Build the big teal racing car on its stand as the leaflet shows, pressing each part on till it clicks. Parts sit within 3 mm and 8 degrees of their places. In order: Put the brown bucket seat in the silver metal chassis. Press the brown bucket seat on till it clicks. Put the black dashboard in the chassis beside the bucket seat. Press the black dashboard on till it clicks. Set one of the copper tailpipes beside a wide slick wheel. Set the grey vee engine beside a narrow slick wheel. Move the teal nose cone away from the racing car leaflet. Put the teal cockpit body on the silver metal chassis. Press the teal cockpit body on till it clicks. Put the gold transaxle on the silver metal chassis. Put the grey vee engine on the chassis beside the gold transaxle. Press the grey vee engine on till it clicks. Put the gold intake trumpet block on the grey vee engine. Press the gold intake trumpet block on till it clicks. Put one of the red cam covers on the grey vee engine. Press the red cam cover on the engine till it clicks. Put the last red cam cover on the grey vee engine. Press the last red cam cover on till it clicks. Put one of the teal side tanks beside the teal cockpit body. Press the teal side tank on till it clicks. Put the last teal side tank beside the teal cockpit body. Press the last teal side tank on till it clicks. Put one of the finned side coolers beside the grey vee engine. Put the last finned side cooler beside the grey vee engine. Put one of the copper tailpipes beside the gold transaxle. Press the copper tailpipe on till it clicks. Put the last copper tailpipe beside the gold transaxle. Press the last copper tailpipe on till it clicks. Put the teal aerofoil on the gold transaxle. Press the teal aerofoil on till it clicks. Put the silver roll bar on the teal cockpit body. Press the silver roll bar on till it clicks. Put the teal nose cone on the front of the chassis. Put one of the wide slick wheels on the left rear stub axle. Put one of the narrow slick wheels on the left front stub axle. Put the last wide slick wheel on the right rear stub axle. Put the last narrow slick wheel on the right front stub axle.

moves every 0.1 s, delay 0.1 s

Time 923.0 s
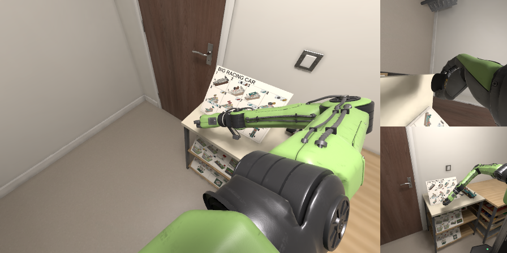C552 R518644369489571570401500484046t516516624i524577625m506577625r490543556e598566309 E462552

B500500417
B500500417
B500500419
B500500423
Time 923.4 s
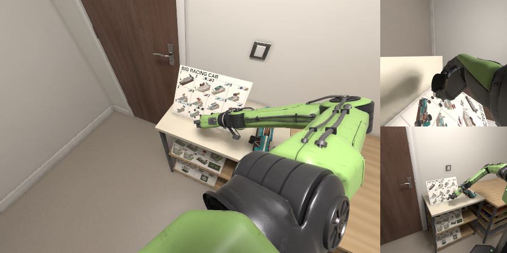C552 R518644369489571570401500484046t515516624i523577625m506577625r490543556e598566309 E462552

B500500428
B500500434
B500500442
B500500451
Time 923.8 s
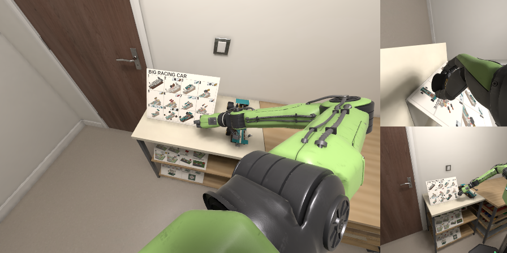C552 R518644369489571570401500484046t515516624i523577625m506577625r490543556e598566309 E462552

B500500461
B500500472
R499499500 B500500483
R498499499
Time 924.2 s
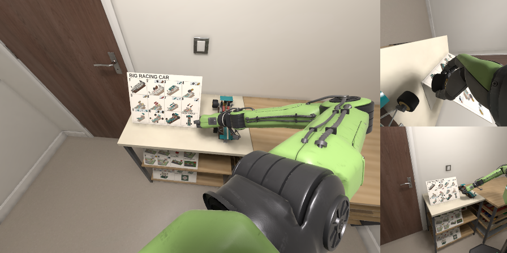C552 R518644369489571570401500484046t515516624i523577625m506577625r490543556e598566309 E462552

hold
hold
hold
hold
R506499510499503502500
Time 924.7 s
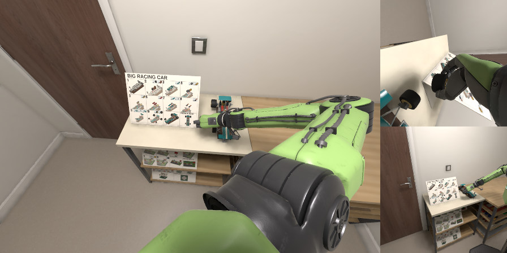C552 R518644368489571570401500484046t515516624i523577625m506577625r490543556e598566309 E462552

R512498523498507504500
R520496535497511506500
R526494542497514508500
R530491545497515509500
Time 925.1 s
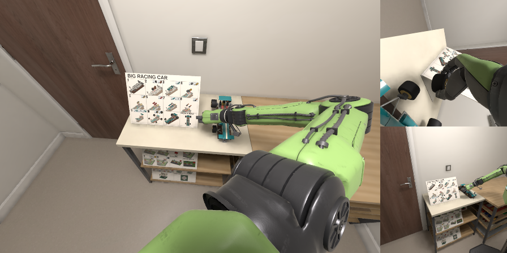C552 R524643379492573568400493496046t515516624i523577625m506577625r490543556e597567309 E462552

R532489543496515510500
R533488541496515510500
R535487539497515511500
R536485536497515512500
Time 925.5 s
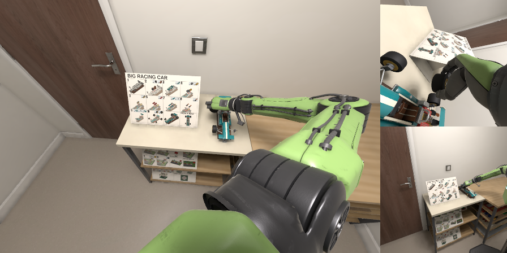C552 R538638397496576565404480518046t514516624i523577625m506577625r490543556e596568310 E462552

R536484533497515512500
R536484529497514512500
R536484527497513513500
R536484525497513514500
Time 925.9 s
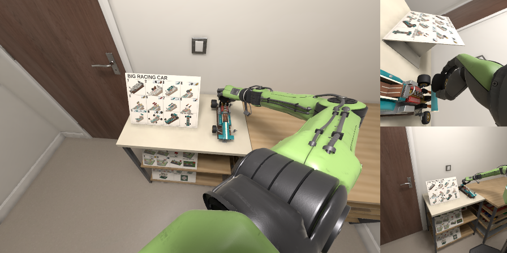C552 R553632410495578562415465538046t514516624i523577625m506577625r490543556e596569311 E462552

R535484521498513514500
R534485517498512514500
R533486514497511515500
R531488511497510515500
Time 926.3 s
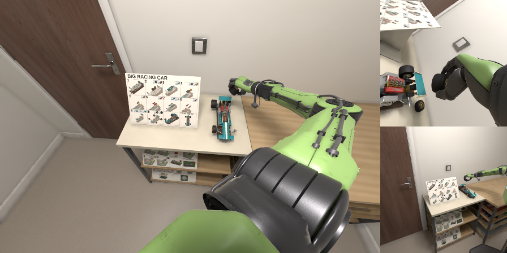C552 R567626418489579560431450553046t514516624i523577625m506577625r490543556e594572311 E462552

R528489509497510516500
R524491505497509516500
R520494502497508517500
R516497500498507517500
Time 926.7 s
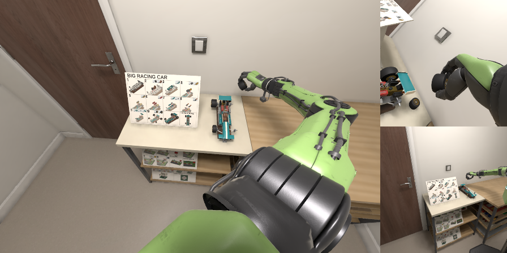C552 R578621421478579557452440564046t514516624i523577625m506577625r490543556e593574312 E462552

R512500498498506518500
R507502497497504518500
R503504496496503518500
R500505495497502518500
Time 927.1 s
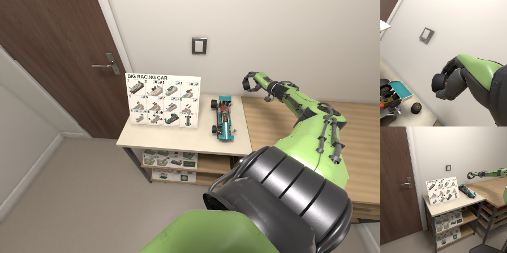C552 R582622420462573556474433570046t514516624i523577625m506577625r490543556e590580312 E462552

R497507495497502518500
R494508495497501519500
R492508494497500518500
R491507494497499516500
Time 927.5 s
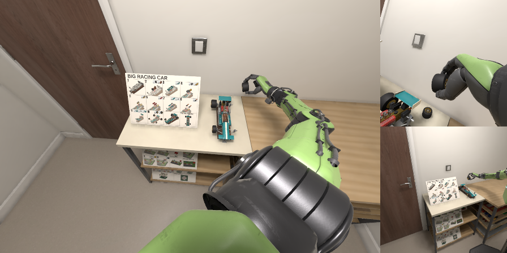C552 R580624418445563554494432573046t514516624i523577625m506577625r490543556e586586313 E462552

R492505495498499513500
R494504497498500510500
R496503498499500507500
R497501499499499504500
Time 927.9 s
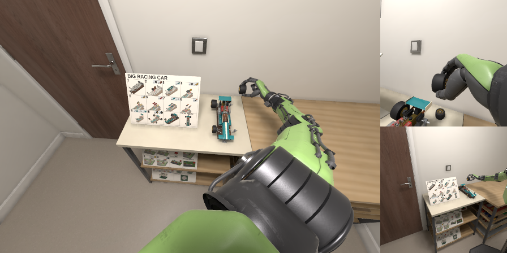C552 R576626416434555552505435576046t514516624i523577625m506577625r490543556e584590313 E462552

R499500499
R500499500500500500500
hold
R499500499
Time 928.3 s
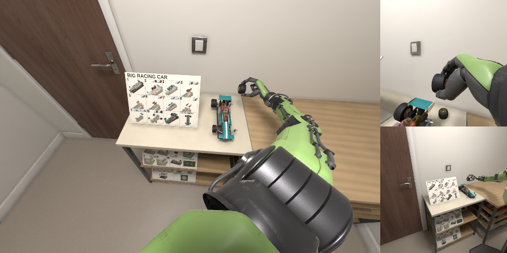C552 R576625416432553551506435576046t514516624i523577625m506577625r490543556e584589313 E462552

R500504499
R500510499e499509500
R500517500e500517500
R500524501e500523500
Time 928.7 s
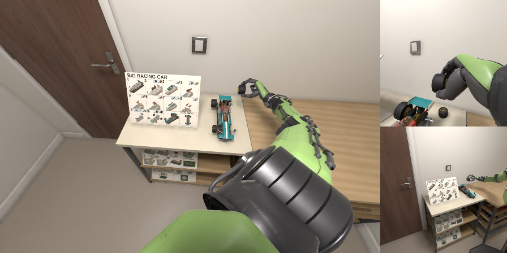C552 R576627416433553551506435576046t514516624i523577625m506577625r490543556e584591313 E462552

R500528501e499526500
R500527500e499525500
R500525500e499524500
R500523501e500523500
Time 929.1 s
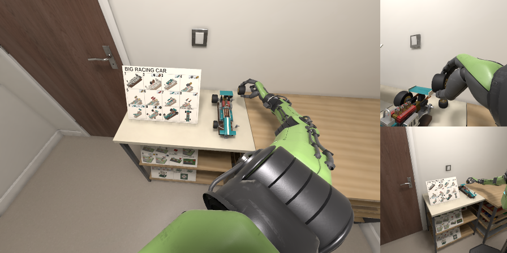C552 R576628415433553551506435576046t514516624i523577625m506577625r490543556e583592313 E462552

R500523501e500523500
R500523501e500523500
R500524500e500523500
R500522500e500522500
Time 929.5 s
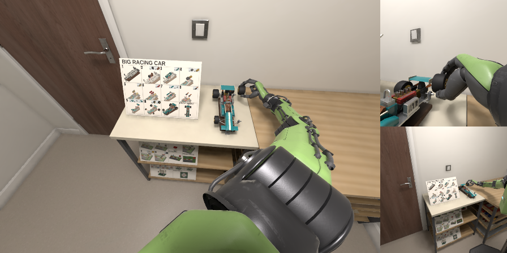C552 R576627416433553552507435576046t514516624i523577625m506577625r490543556e583592313 E462552

R500518500e502520500
R500511501e502513500
R500504500
hold
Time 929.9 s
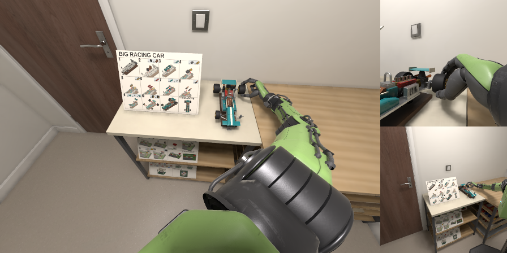C552 R576626416432553551506435576046t514516624i523577625m506577625r490543556e584590313 E462552

R500499499
hold
hold
R499501500500500501500
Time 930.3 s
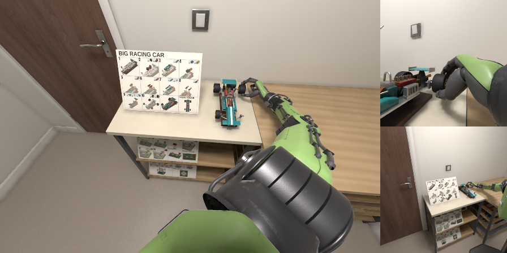C552 R576626416433553551506435576046t514516624i523577625m506577625r490543556e584590313 E462552

R497501499
R498501499501500501500
hold
hold
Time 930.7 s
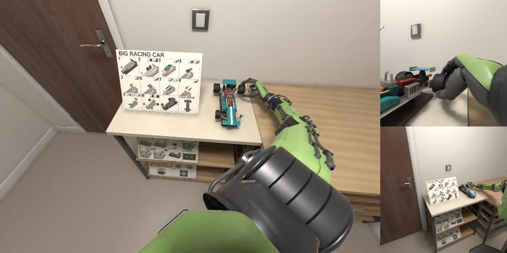C552 R576626416432552552507435575046t514516624i523577625m506577625r490543556e583590313 E462552

hold
R499499500t506544484
R498499500
hold
hold
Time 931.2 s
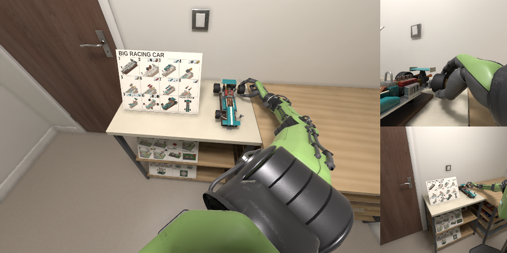C552 R575626416432552551507434575046t515516624i523577625m506577625r490543556e583590313 E462552

hold
R498499500500500501500
R497499500
R496499500499499500500
R496500500
hold
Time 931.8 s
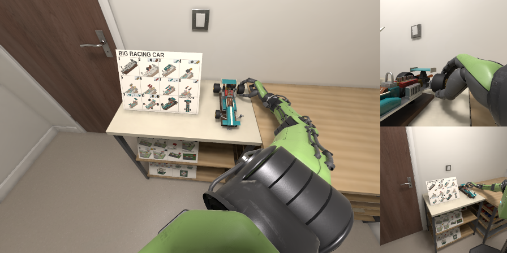C552 R574626416431552550507435576046t515516624i523577625m506577625r490543556e583590313 E462552

R498500500
hold
hold
hold
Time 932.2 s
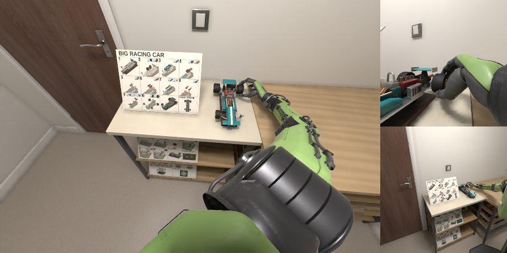C552 R573626416431552550506435576046t515516624i523577625m506577625r490543556e583590313 E462552

R498499500t503544484i499477495m500479494
R496499500
R495499500499499500500
R495500500
R493500500498499501500
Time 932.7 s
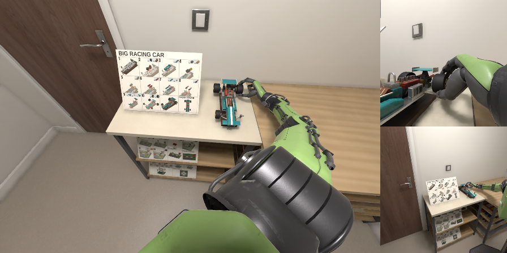C552 R572626416431552549506436576046t513516624i525577626m507578625r490543556e583590313 E462552

R492500500
R491499501498499500500t507544484m499477493
R490499501498499500500
R488500500498499500500
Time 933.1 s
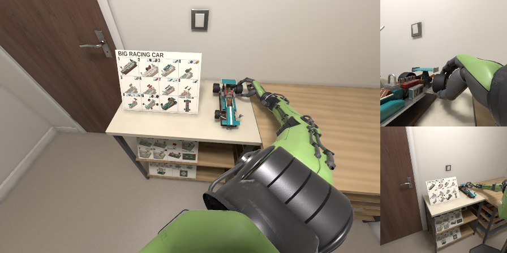C552 R571626417431553548507438578046t511516624i525576626m507578625r490543556e584590312 E462552

R486500501498498500500t511544484
hold
Rt509544485i497478494
R497500500501500500500 B500500500
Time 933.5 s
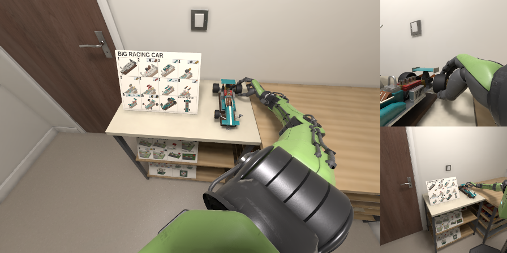C552 R570626417431555547506440579046t510516624i524576625m506578625r490543556e584589312 E462552

R497500499
R496500500500499500500
hold
R496500500
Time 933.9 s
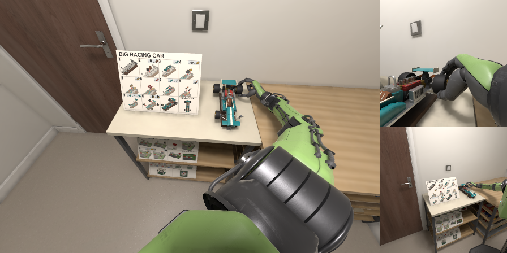C552 R571626417431554548506439579046t511515624i524576625m506577625r490543556e585589312 E462552

R496500500
R497501499501499500500
R499501498502500500500
R500501498
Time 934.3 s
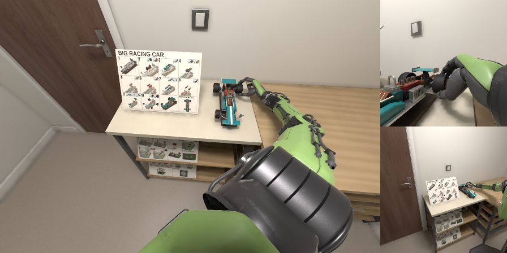C552 R571625416430553548506438578046t512515624i524576625m506577625r490543556e584589313 E462552

hold
Rt505544484m499479493
R499500499500499500500
hold
R499500499t502528494i499486498m500487497
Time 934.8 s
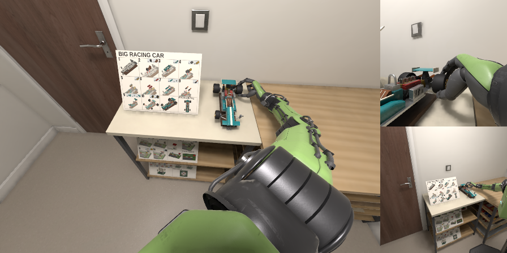C552 R572627416430553549507437577047t512515624i524577625m506578625r490543556e584590313 E462552

Rt500505500i500498500m500497500
Rt500499500i500501500m500501500
Rt500498500i500502500m500502500
Rt500497500i500503500m500503500
Rt501493499i500505500m500505500r500499501
Rt502492500i500510500m500510500r500499505
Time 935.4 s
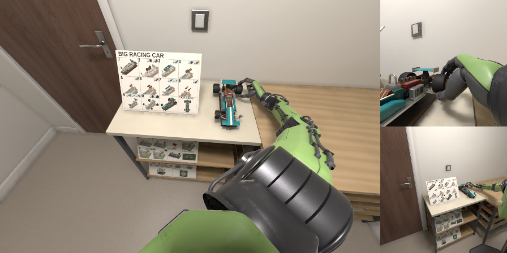C552 R571627416430553549506437578054t512512624i524580626m506581625r490543556e584590312 E462552

Rt502496500i500506500m500507500r500498506
Rt502500500i500501500m500501500r500498506
Rt501502500m500497500r500499505
hold
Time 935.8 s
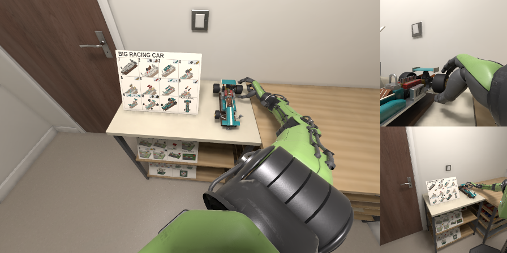C552 R571627416430553548506437578065t514507624i524586626m506588625r490540563e584590312 E462552

Rr500500502
Rr500500501
Rr500500501
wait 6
R504500500501500500500
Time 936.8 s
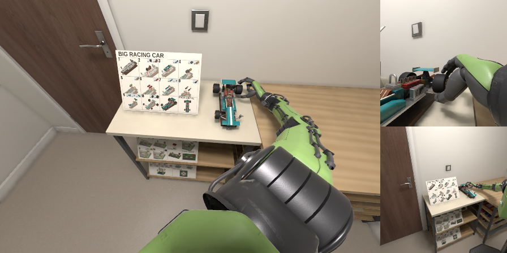C552 R571627416430553548506437578063t515508624i524585626m506586625r490540566e584590312 E462552

R508500500502501500500
R510500499
R510500499501502499500
R509500498502502499500
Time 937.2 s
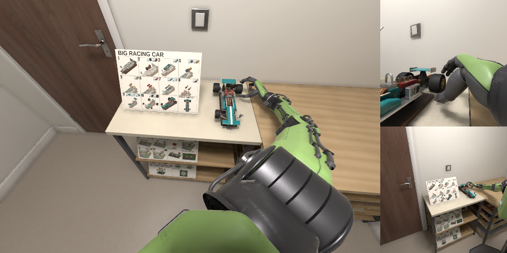C552 R575626416431552551507436576063t515508624i524585626m506586625r490540566e584590313 E462552

R508500498503502499500
hold
R502500499
hold
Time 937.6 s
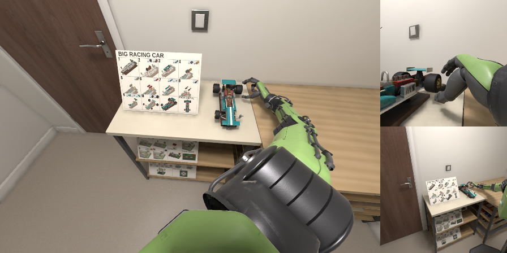C552 R578627415433551553508434574063t515508624i524585626m506586625r490540566e582591314 E462552

R500500500
hold
R500496500
R500489500e500490500
R500480500e500481500
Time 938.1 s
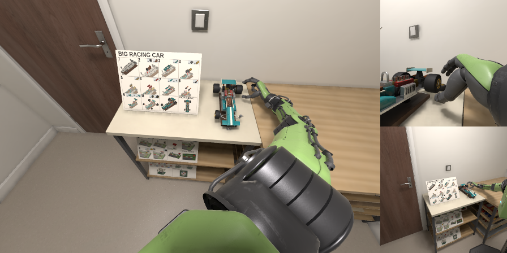C552 R578626416433551553508434574063t515508624i524585626m506586625r490540566e582590314 E462552

R499473499e500475500
R499471499e501475500
R499473499e501475500
R499475499e501476500
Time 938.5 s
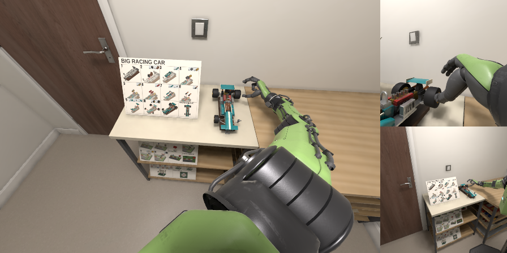C552 R578625416432551553507434574063t515508624i524585626m506586625r490540566e583590314 E462552

R499476499e500477500
R500475499e500477500
R500476499e500477500
R499480499e499479500
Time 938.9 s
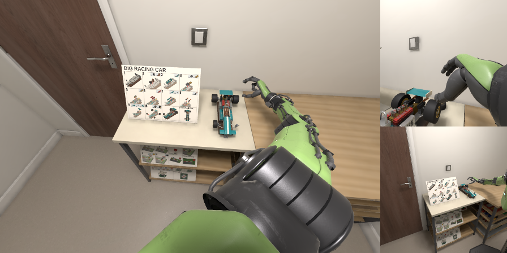C552 R578625416432551553507434574063t515508624i524585626m506586625r490540566e583590314 E462552

R499488499e498485500
hold
hold
R500500500
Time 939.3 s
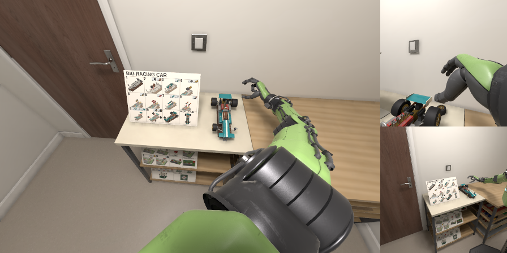C552 R578627415433552553508434574063t515508624i524585626m506586625r490540566e582591314 E462552

hold
hold
R506499496500499496500t500502500
R514499492499498492500t501512500i499495500m500494500r500500499
R521498487498497488500t500503500i500497500m500497500r500500501
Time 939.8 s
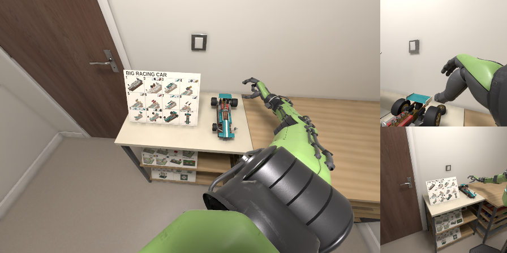C552 R579627414434554552505434575062t515509624i524585626m506585625r490540566e584589313 E462552

R524497485497495485500t501513499i499493500m500493499r500500499
R524496484496494483500t500496500i500501500m500501500r500500501
R522496485496494483500
R519495486496493484500
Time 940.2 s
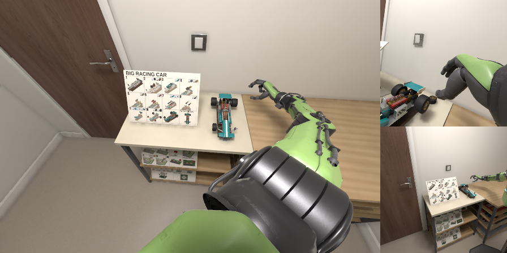C552 R590626408444569545486438577050t515516624i523581626m506581625r490540566e591581311 E462552

R516495487496493485500i500501500
R513495488496492485500
R511495489495492485500
R508495490495491485500
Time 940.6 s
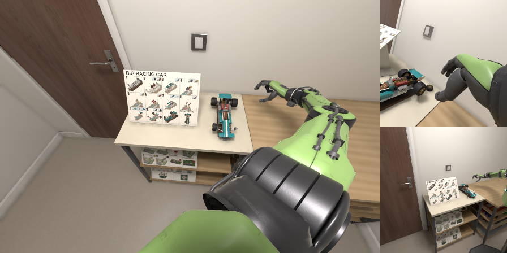C552 R597625403457583536465448578057t515511624i523583626m506583625r490540567e595572310 E462552

R506496490495491486500
R504497492495492488500
R503498493495493490500
R501499495496495492500
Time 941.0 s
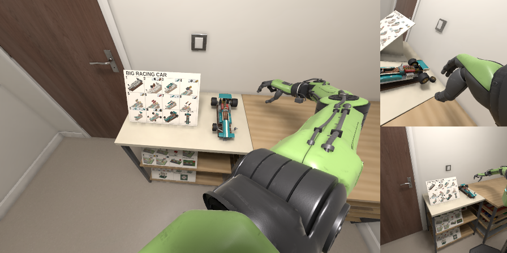C552 R600624399470592526447461576057t515511624i523583626m506583625r490540567e596564312 E462552

R500499497497496495500
R500499498499498497500
hold
R500500500500500500500
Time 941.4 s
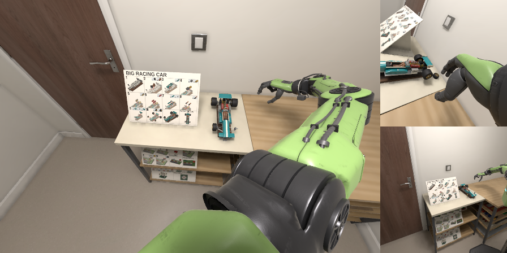C552 R600624397475594522441468574057t515511624i523583626m506583625r490540567e596562313 E462552

hold
hold
B507500500
B520500500
B535500500
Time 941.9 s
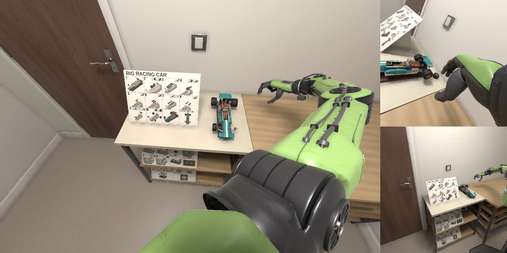C551 R600624398475594522441467574057t515511624i523583626m506583625r490540567e594562315 E462552

B548500500
R497501503 B557500499
B562500499
B562500499
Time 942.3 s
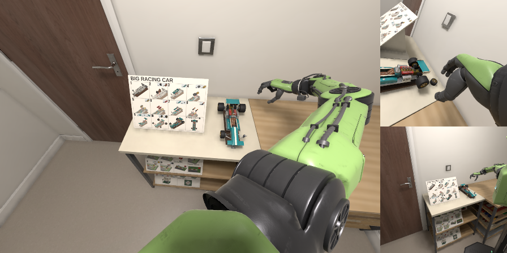C552 R600624397475594522441467574057t515511624i523583626m506583625r490540567e594562315 E462552

B559500499
B553500499
B543500500
B531500500
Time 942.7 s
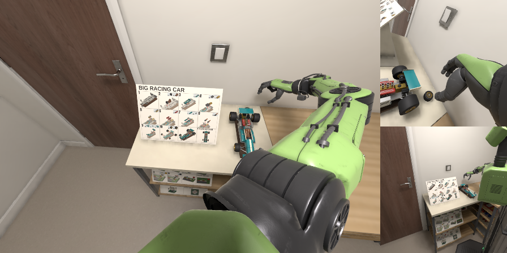C552 R600624397475594521441468574057t515511624i523583626m506583625r490540567e595562314 E462552

B515500500
hold
hold
R501503501500501496500 B500500500
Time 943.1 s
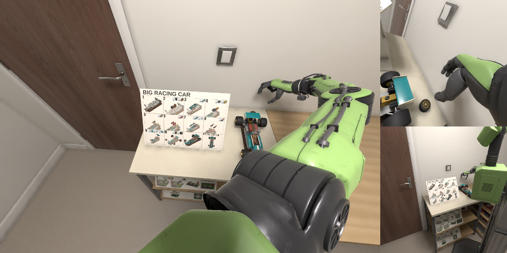C552 R600624397475594521441468574057t515511624i523583626m506583625r490540567e596562312 E462552

R498509507499501492500
R496514511498502487500
R497517510498502484500
R497519508498502482500
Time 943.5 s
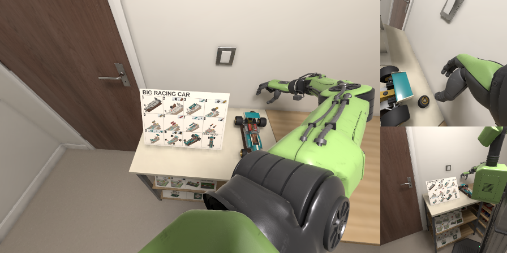C552 R600628400488597520439477576057t515511624i523583626m506583625r490540567e595558314 E462552

R497520506498502483500
R496519504498501485500
R496516502499500487500
R497512501499500490500
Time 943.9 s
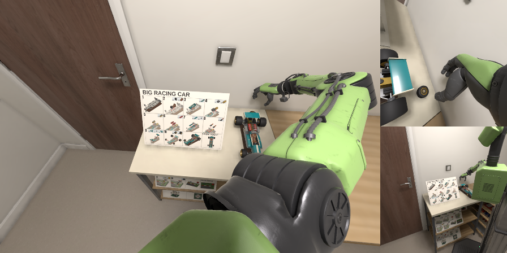C552 R600637402511598517437493577057t515511624i523583626m506583625r490540567e592554318 E462552

R498509499499500493500
R499505499500500496500
hold
hold
